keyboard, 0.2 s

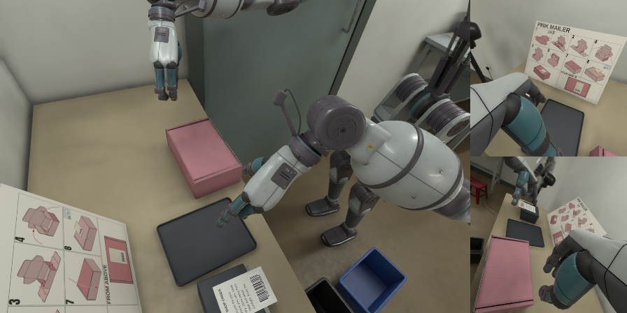R -147 441 630, 0 100 -3, -3 -3 -100, 26, tips 21 35 153, 30 81 154, 6 81 154. L 34 487 321, -44 85 30, 39 -12 91, 82, tips 22 13 152, 22 -126 154, 8 -54 93. Base. Camera 1474, 5 75 66, 100 -7 0

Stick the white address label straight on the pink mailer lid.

L> d11 f2 s12 k5 e3 j2 x18 thumb 0 -12 2 index 0 14 3 middle 0 0 -3
